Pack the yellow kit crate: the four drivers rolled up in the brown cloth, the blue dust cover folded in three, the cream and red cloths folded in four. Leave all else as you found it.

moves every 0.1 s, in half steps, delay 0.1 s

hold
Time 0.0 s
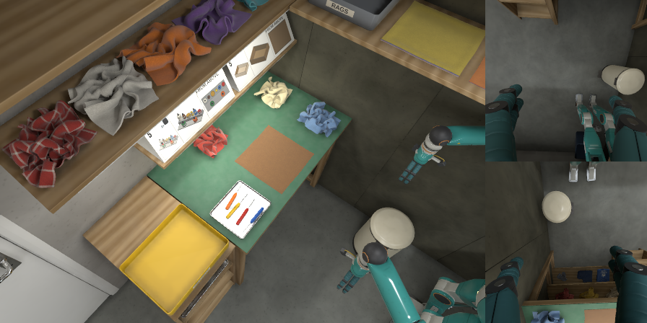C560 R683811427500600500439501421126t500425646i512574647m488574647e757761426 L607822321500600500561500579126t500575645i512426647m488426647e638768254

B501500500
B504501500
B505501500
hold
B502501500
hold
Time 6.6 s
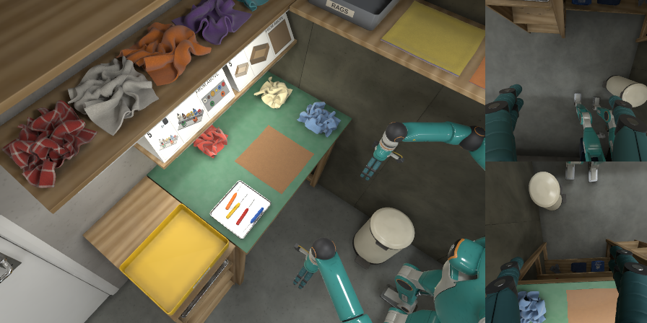C560 R642811429500600500439500421126t500425646i512574647m488574647e718761430 L566822323500600499561501579126t500575645i512426647m488426647e598768257

B513534500
B512533500
B511530500
B510527500
B508522500
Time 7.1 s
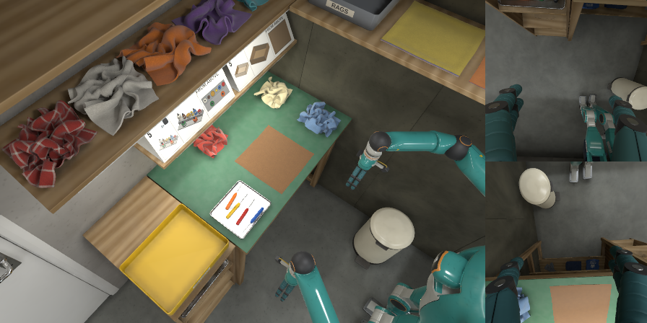C560 R626811419500600501439501421126t500425646i512574647m488574647e701761419 L550822313500600500561500579126t500575645i512426647m488426647e582768247

B506517500
B504511500
B502505500
B504501500
B511500499
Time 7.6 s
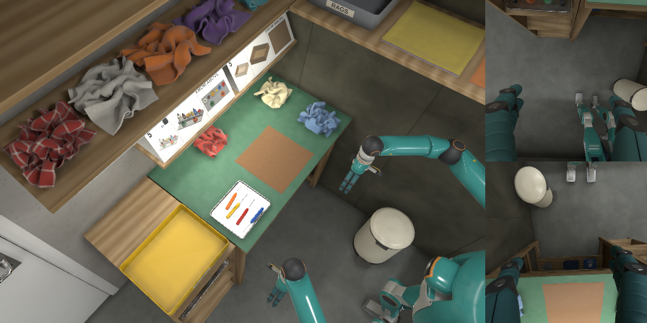C560 R620811415500600501439501421126t500425646i512574647m488574647e694761415 L543822309500600500561500579126t500575645i512426647m488426647e575768242

B520500499
B529500500
B538500500
B546500500
B552500500
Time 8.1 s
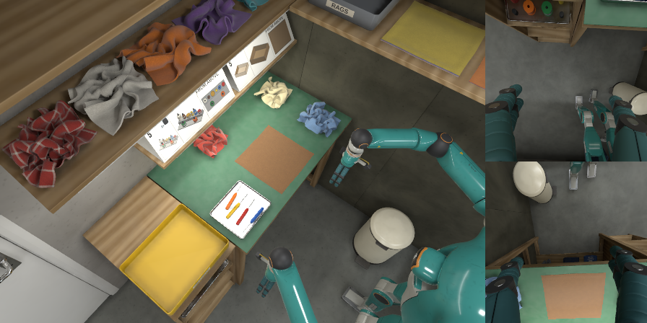C560 R609811424500600501438501421126t500425646i512574647m488574647e684761422 L532822319500600500561500579126t500575645i512426647m488426647e565768250

B557500500
B562501499
B565501499
B568500500
B569499500
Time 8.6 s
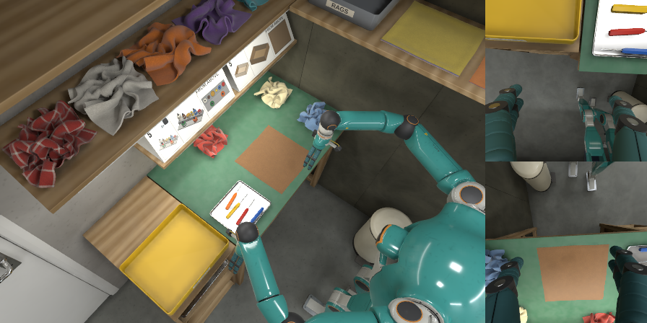C560 R583811445500600501438501421126t500425646i512574647m488574647e659761442 L506822339500600500561500579126t500575645i512426647m488426647e539768269

B569500499
B567500499
B565500500
B561500500
B556500500
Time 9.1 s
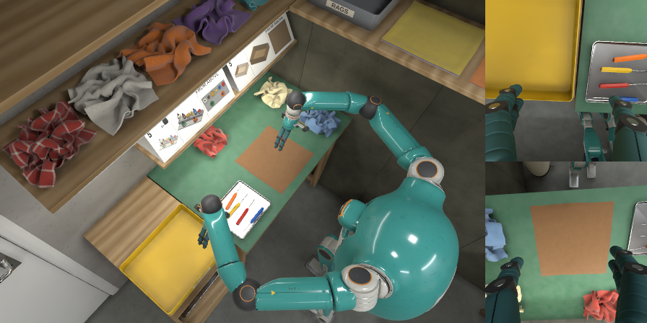C560 R554811468500600500438501421126t500425646i512574647m488574647e630761465 L477822362500600500561500579126t500575645i512426647m488426647e510768293

B550500499
B544500499
B536500500
B528500500
B519500500
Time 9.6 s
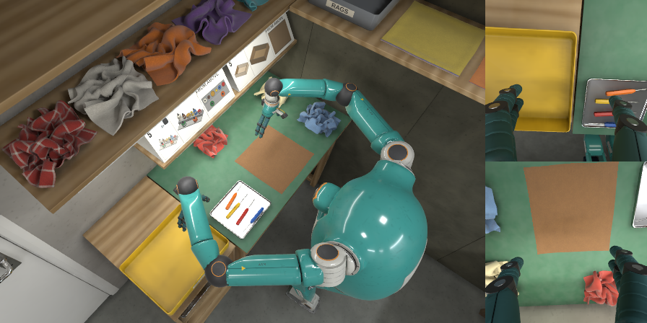C560 R534811483501600500438501421126t500425646i512574647m488574647e610761481 L457822378500600499561500579126t500575645i512426647m488426647e489768309

B510500500
hold
hold
hold
hold
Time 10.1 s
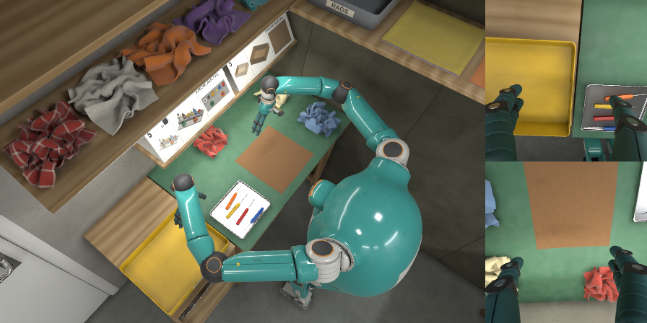C560 R532811485500600500438501421126t500425646i512574647m488574647e606761484 L455822380500600500562500579126t500575645i512426647m488426647e485768312

hold
hold
hold
R512500501500494500500 L506500502500494500500t500499500i500501500m500501500
R524502505500486500500t500506502i500495501m500495501 L511500508500486500500t500494502i500505502m500505502
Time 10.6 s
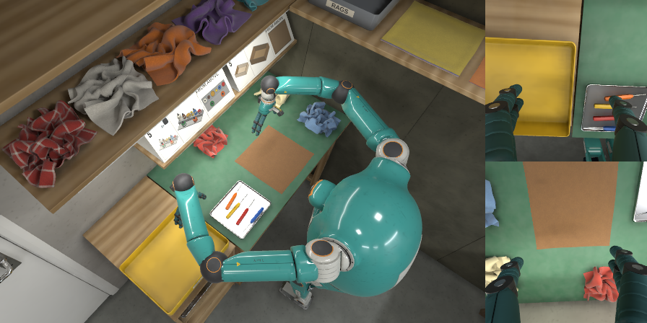C560 R532811485500600500439501421126t500425646i512574647m488574647e606761484 L455822380500600500561500579126t500575645i512426647m488426647e485768312

R537502510500478500500t500503500i500497500m500497500 L519500514500478500500t500497500i500503500m500503500
R547502509500472500500t500507503i500495502m500495502 L526500516500474500500t500494502i500505502m500505502
R552502510500470500500t500517504i500487503m500487503 L527502517500472500500t500483504i500513503m500513503
R550504509500470500500t500504499i500497499m500497499 L527504517500470500500t500497499i500505499m500505499
R547504509500470500500t500504498i500496499m500496499 L527502517500470500500i500506498m500506498
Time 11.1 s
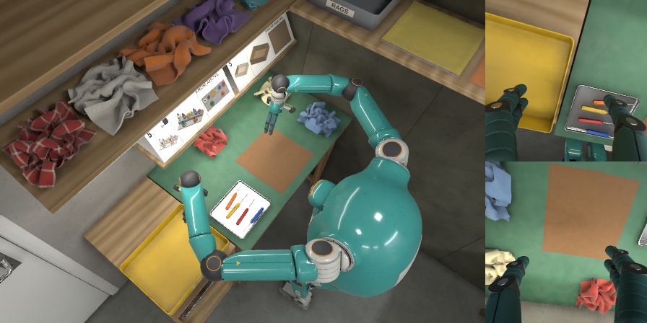C560 R544811487500600501459501409111t500437649i512564649m488564649e616761488 L461822384500600500542500591111t500563649i512435649m488435649e485768313

R546504508498470499500t500500499i500500499m500500499 L527502517500470500500t500502496i500500497m500500497
R544504507498470499500t500496498i500501499m500501499 L527502517500470500500t500497499i500501499m500501499
R544506507500470500500t500503499i500494499m500494499 L527504517501470498500t500494500i500504500m500504500
R544506507500472500500t500503499i500499500m500499500 L524504518501470498500t500496500i500505500m500505500
R541506505500472500500t500514501i500491501m500491501 L526504519500470500500t500493500
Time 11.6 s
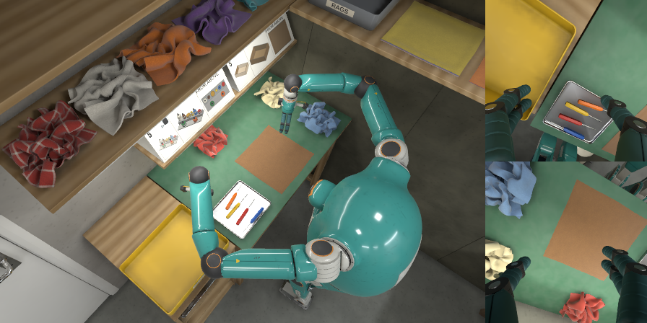C560 R556813489500600501486501401107t500437646i512561647m488561647e629760491 L468823388500600500514500599104t500561646i512440647m488440647e485770316

R538506505500470500500t500504499i500497499m500497499 L527504517500470500500t500492500i500504500m500504500
R536506504498470499500t500508499i500491499m500491499 L527506517500470500500t500494500i500505500m500505500
R536506501498472499500i500492499m500492499 L526506516500472500500t500493500
R533506502500472500500t500502500i500497500m500497500 L524506518500472500500t500493500i500508500m500508500
R530506502500472500500t500514500i500488500m500488500 L523506516500470500500i500505500m500505500
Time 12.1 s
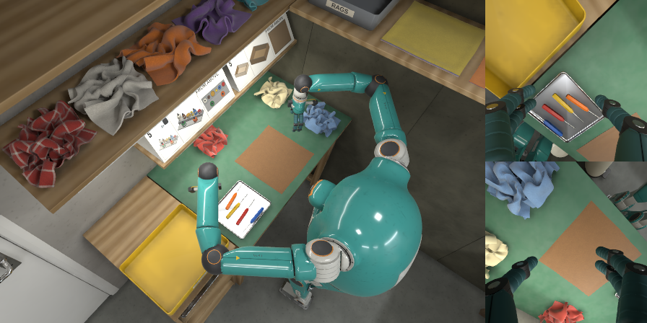C560 R566814490500600500514500401086t500448646i512551647m488551647e640759491 L475824393500600500486500599088t500552646i512446647m488446647e485772319

R529508501500474500500t500501500i500496500m500496500 L523508516500470500500t500494500i500505500m500505500
R529508501500476500500t500506500i500496500m500496500 L523508516500470500500i500505500m500505500
R527508500500476500500i500496500m500496500 L524510515500470500500t500494500i500505500m500505500
R526508501500474500500t500505500 L524512515500470500500i500505500m500505500
R526510501500474500500 L523514516501470498500i500505500m500505500
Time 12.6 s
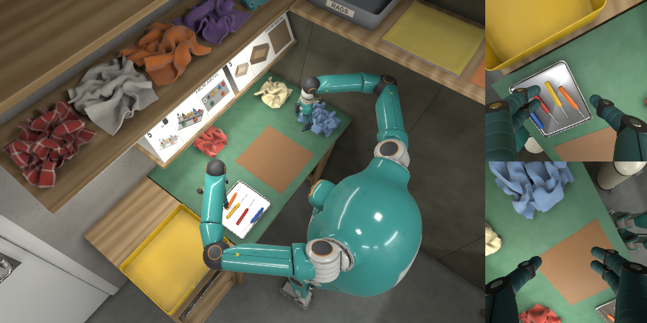C560 R574816490500600500537500407073t500454646i512544647m488544647e648758491 L482827397499600500458500591072t500544646i512454647m488454647e486774323

R524510500500474500500t500502500i500495500m500495500 L523514516501470498500t500501500i500505500m500505500
R524510500500476500500t500504500i500495500m500495500 L523514516500470500500t500496500i500505500m500505500
R526510499500476500500i500495500m500495500 L523514516500470500500i500505500m500505500
R524510498500474500500t500508500i500495500m500495500 L523516516500470500500i500505500m500505500
R521512498500474500500t500505500i500495500m500495500 L523518516500470500500t500495500i500505500m500505500
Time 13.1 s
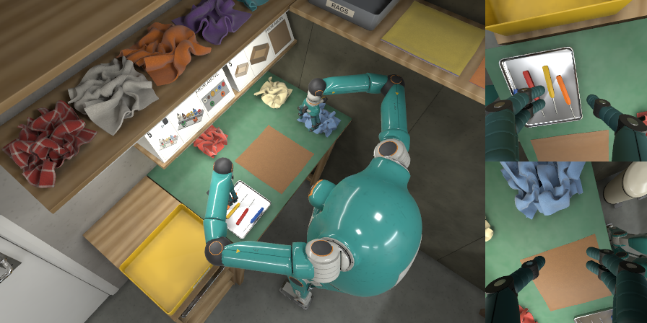C560 R581819490500600500559500419061t500460646i512538647m488538647e655757490 L488831402500600500434500575061t500539646i512461647m488461647e487777327

R520512500500474500500t500505500i500495500m500495500 L523520516500470500500t500495500i500505500m500505500
R521512498500476500500t500506500i500495500m500495500 L523520516500470500500t500495500i500505500m500505500
R520512497500476500500t500506500i500495500m500495500 L524518515500472500500t500495500i500505500m500505500
R516510499500480500500t500504499i500497499m500497499 L519514511500478500500t500494500i500505500m500505500
R510506497500486500500t500512497i500490498m500490498 L513510509500484500500t500497499i500502499m500502499
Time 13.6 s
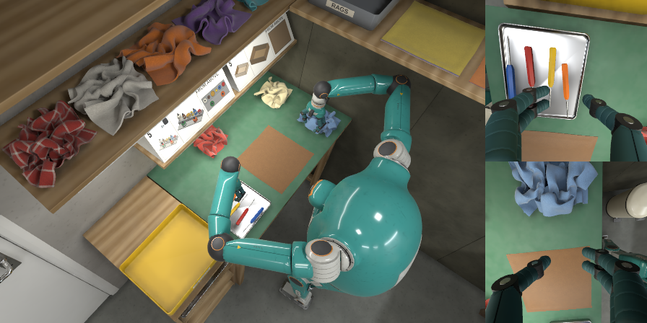C560 R587822490500600500576500435046t500469646i512531647m488531647e660756488 L494836406499600500416499554048t500533646i512468647m488468647e489781332

R504502498500492500500t500502500i500497500m500497500 L505506506500490500500t500488497i500509498m500509498
Rt500507498i500495499m500495499 L502502501t500499500i500503500m500503500
Rt500496501i500502501m500502501 Lt500492498i500505499m500505499
Lt500504501i500498501m500498501
hold
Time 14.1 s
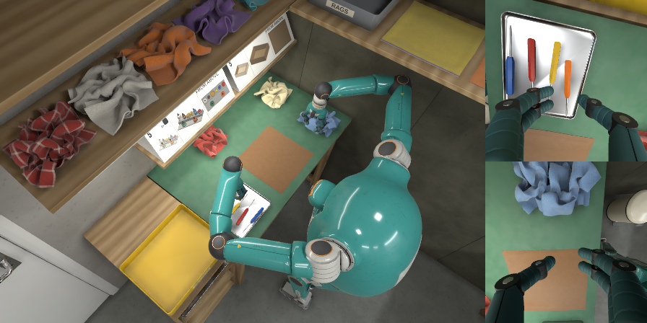C560 R587823489500600500579500439035t500474645i512526646m488526646e662756488 L496837407499600500413499549034t500525644i512474646m488474646e489783333

Li500498501m500498501
hold
hold
L499510502t500498500i500502500m500502500
L499520504t500492499i500506499m500506499
L499532504500500497500t500496500i500505500m500505500
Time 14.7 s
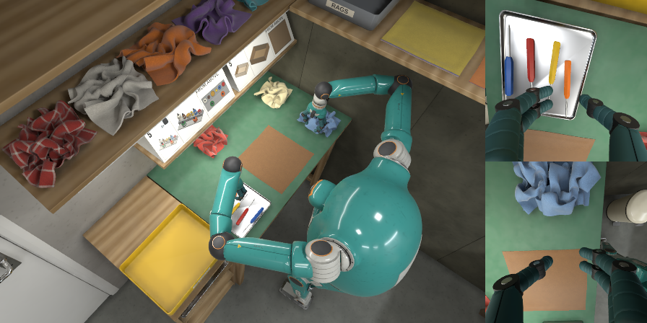C560 R588823489500600500579500439040t500471645i512528647m488528647e661756488 L495838407499600500413500549038t500528645i512473647m488473647e489783333

L498540506500498497500t500496500i500505500m500505500
L499544504t500497501i500504501m500504501
L500542503t500493498i500505499m500505499
L500534500t500498500i500502500m500502500
L501524498t500492497i500507498m500507498
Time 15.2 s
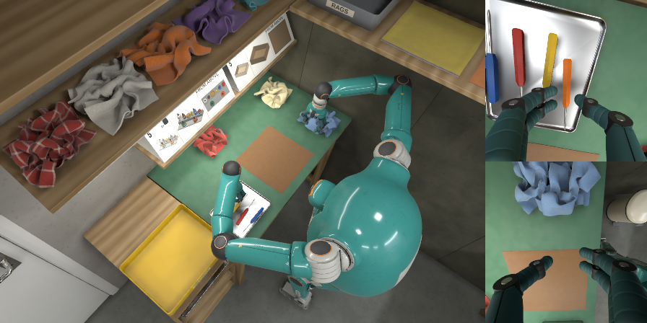C560 R587823489500600500579500439040t500471645i512528647m488528647e661756488 L495849408501600499413501549023t500520645i512480646m488480646e491788334

L500512500t500502501i500500501m500500501
hold
Li500497501m500497501
hold
hold
L500502500
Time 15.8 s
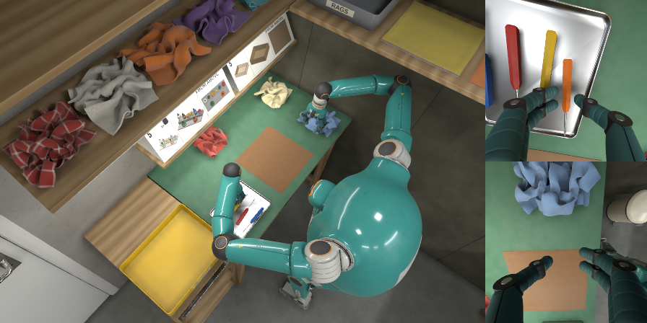C560 R587823489500600500579500439040t500471645i512528647m488528647e661756488 L495851408501600500413501549023t500521645i512480647m488480647e492789334

L500506500
L500508500
L500506500
L500506500
L500506500
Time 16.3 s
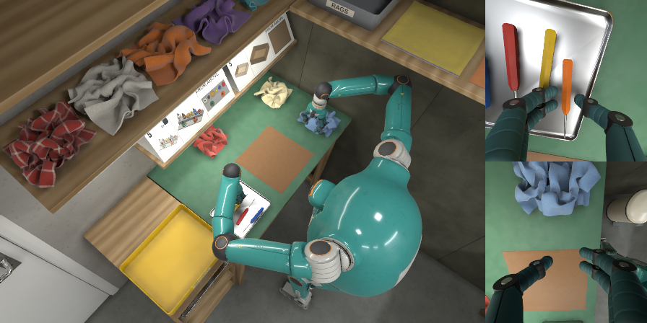C560 R587823489500600500579500439040t500471645i512528647m488528647e661756488 L495852408501600500413501549024t500521645i512480647m488480647e492790334

L500506500
L500506500
L501508498
L501508498
L500506500
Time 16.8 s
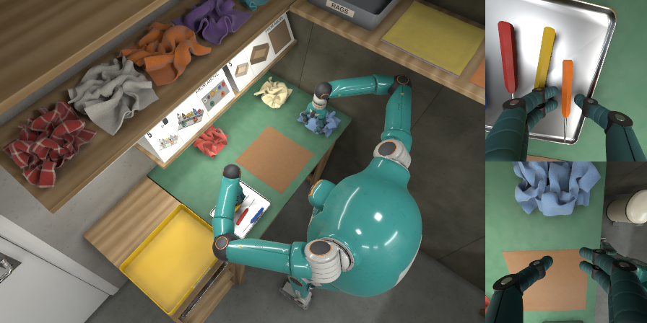C560 R587823489500600500579500439040t500471645i512528647m488528647e661756488 L495854408501600500413501549024t500521645i512480647m488480647e492791334

L500500500
hold
hold
hold
Lt500500501
hold
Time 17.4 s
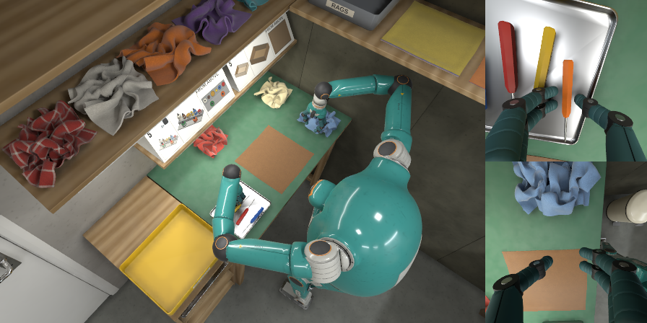C560 R588823489500600500579500439040t500471645i512528647m488528647e661756488 L495854408501600500413501549024t500521645i512480647m488480647e492791334

Lt500495500i500505500m500505500
Lt500495500
Lt500494500i500505500m500505500
Lt500495500i500505500m500505500
Lt500495500i500505500m500505500
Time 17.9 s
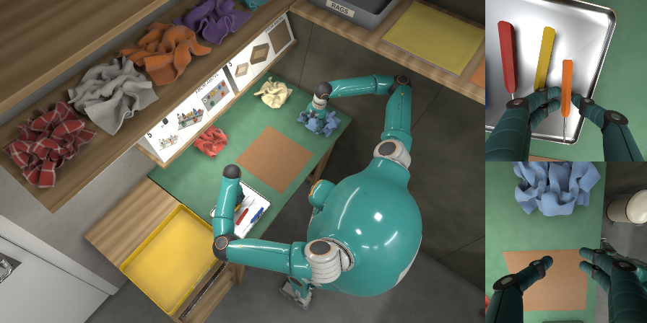C560 R587823489500600500579500439040t500471645i512528647m488528647e661756488 L495854408501600500413501549014t500516646i512484647m488485647e492791334

Lt500500499i500501500m500502500
Lt500495498i500503499m500503499
Lt500491496i500506497m500506497
Lt500487495i500508496m500508496
hold
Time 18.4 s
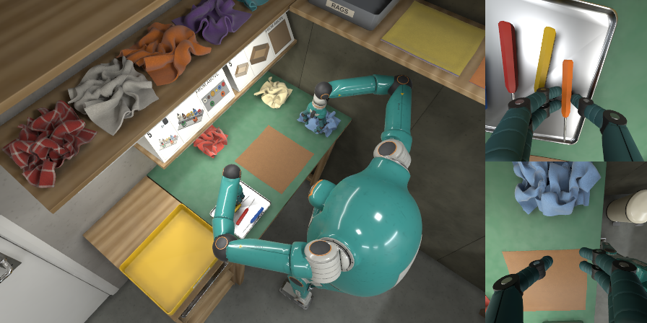C560 R588823489500600500579500439040t500471645i512528647m488528647e661756488 L495854408501600500413501549011t500515645i512486647m488486647e492791334

Li500508497m500508497
hold
hold
L502484501
L503466502
L510448510
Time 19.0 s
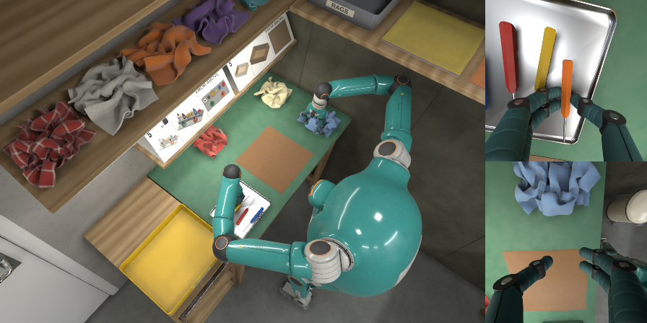C560 R587823489500600500579500439040t500471645i512528647m488528647e661756488 L496853408501600500413501549011t500514645i512486646m488486646e492790334

L523440519500502500500
L537448534500504500500
L547462544499504502500
L555474547499504502500
L557480548500504500500
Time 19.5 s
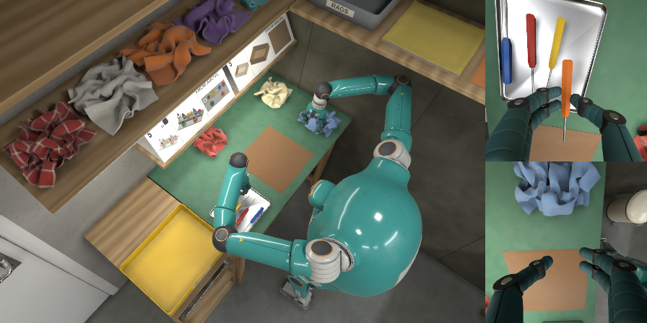C560 R587823489500600500579500439040t500471645i512528647m488528647e661756488 L503840415500600500414500550011t500514645i512486646m488486646e492785342

L558488549500504500500
L558496549500504500500
L560502550502504501500
L561502549503504500500
L561502549501504498500
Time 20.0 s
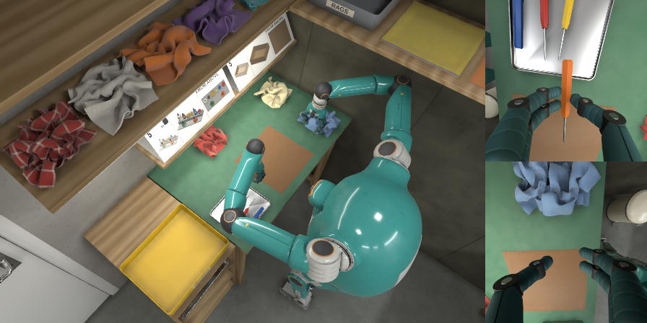C560 R587823489500600500579500439040t500471645i512528647m488528647e661756488 L519837428499600500416500554011t500514645i512486646m488486646e499784357

L559504548500504500500
L561506546
L562506547500504500500
L562506547
L561508546500504500500
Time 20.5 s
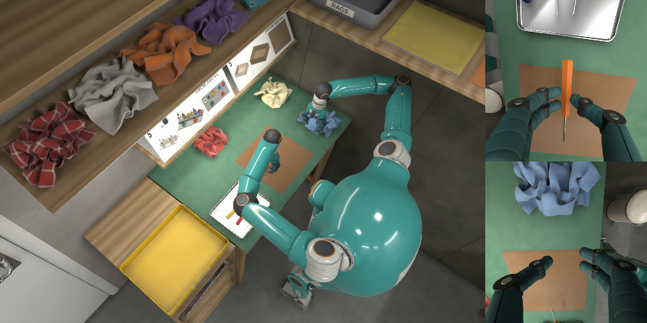C560 R587823489500600500579500439040t500471645i512528647m488528647e661756488 L536838442500600500418500557011t500514645i512486646m488486646e510783372

L559510548502504501500
L558516549503506500500
L552530545
L541544539500504500500
L524544525
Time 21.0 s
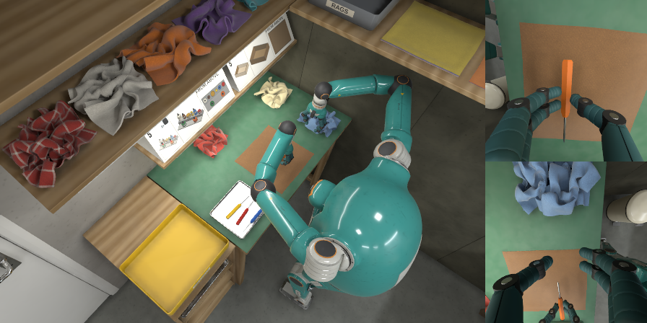C560 R588823489500600500579500439040t500471645i512528647m488528647e661756488 L551843454500600500420500560011t500514645i512486646m488486646e526783384

L511536513
L504522505
hold
hold
hold
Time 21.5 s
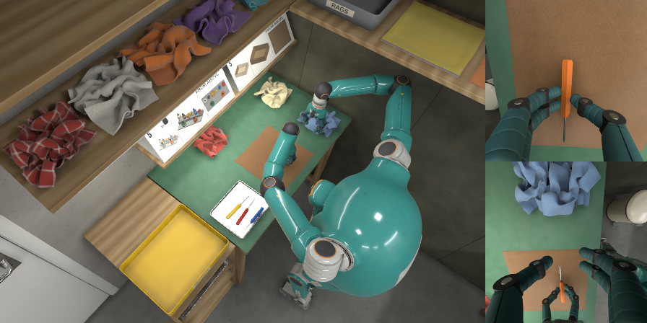C560 R587823489500600500579500439040t500471645i512528647m488528647e661756488 L555851458500600500421500561011t500514645i512486646m488486646e533785387

hold
L500504500
L500508500
L501508498
L501508498
L500508500
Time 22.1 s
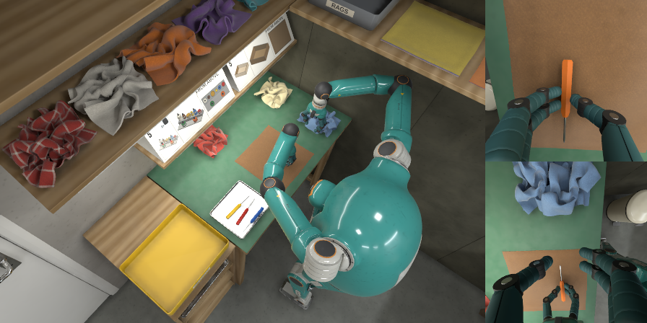C560 R588823489500600500579500439040t500471645i512528647m488528647e661756488 L555852458500600500421500561011t500514645i512486646m488486646e533786387

L500508500
L500508500500502500500
L500508500
L500508500
L500508500
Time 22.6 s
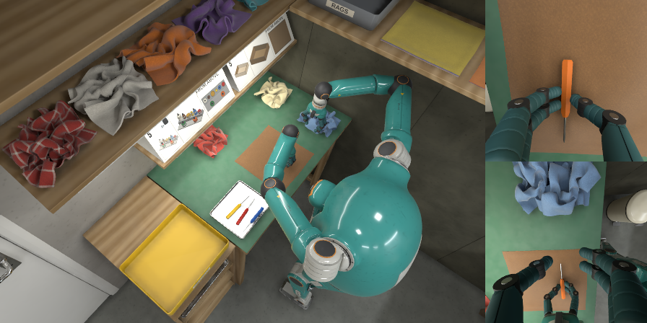C560 R587823489500600500579500439040t500471645i512528647m488528647e661756488 L555854458500600500421500562011t500514645i512486646m488486646e534787387

L500508500
L500500500
hold
hold
hold
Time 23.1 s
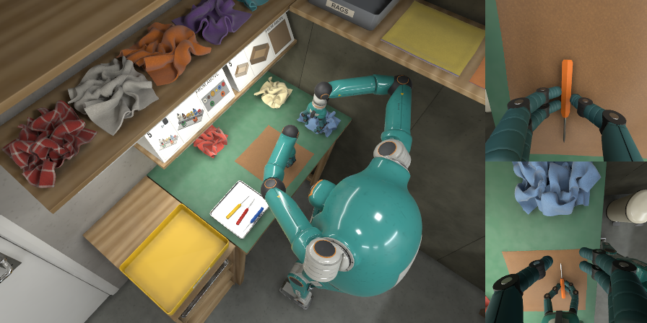C560 R587823489500600500579500439040t500471645i512528647m488528647e661756488 L555855458500600500421500562011t500514645i512486646m488486646e534787387

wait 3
Lt500492497i500507498m500506498
Lt500499499i500501499m500501499
Lt500506500i500496500m500495500
Lt500507500i500494500m500494500
Lt500507500i500494500m500494500
Lt500504500i500496500m500497500
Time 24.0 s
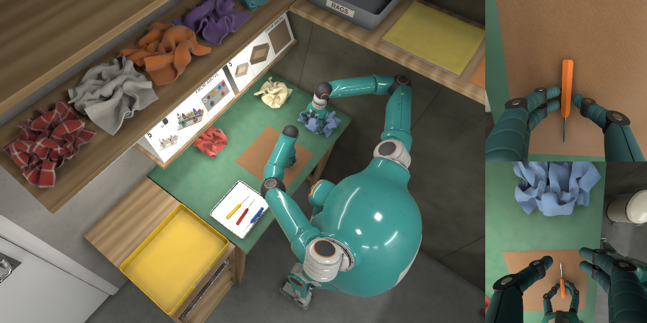C560 R587823489500600500579500439040t500471645i512528647m488528647e661756488 L555855458500600500421500562020t500519645i512482646m488482646e534787387

Lt500501500i500498500
hold
hold
L498482499t500497500i500502500m500502500
L498464496t500494498i500505499m500505499
L488448486t500500501i500500501m500499500
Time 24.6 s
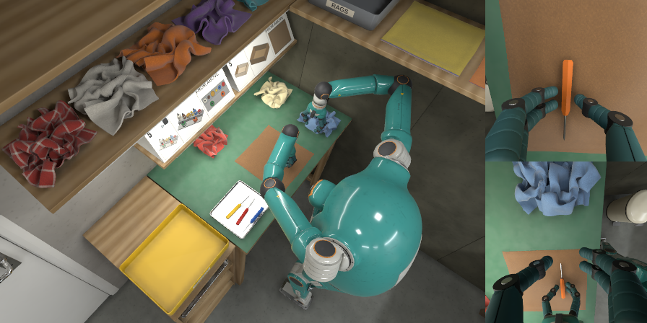C560 R588823489500600500579500439040t500471645i512528647m488528647e661756488 L555852458500600500421500562022t500520645i512480646m488481646e533787387

L476442475i500499500m500498500
L462454460t500504501m500497501
L453472446t500502500i500499500
L446484439
L444488437
